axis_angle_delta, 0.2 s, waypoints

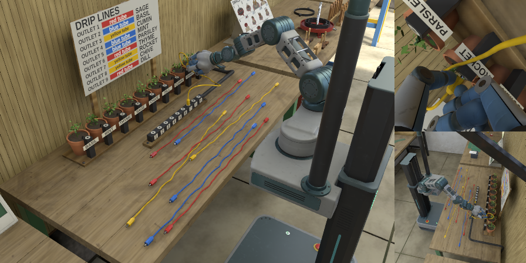R 736 -304 120, 88 2 -47, -3 100 -1, 4, tips 0 -22 159, -17 0 123, 0 1 149, 22 0 94. Base. Camera -228 1054 916, 46 -68 -58, -83 -55 -1

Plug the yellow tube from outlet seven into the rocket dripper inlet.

position: 0.0 0.0 -1.0; rotation: 0.27 0.96 -0.05 0.6; gripper: 0.0; thumb: 0.0 1.6 -0.7; index: -0.6 0.0 -0.9; middle: 0.0 -1.3 -0.9; ring: 0.1 0.0 0.4
base: 0.0 0.0 0.0
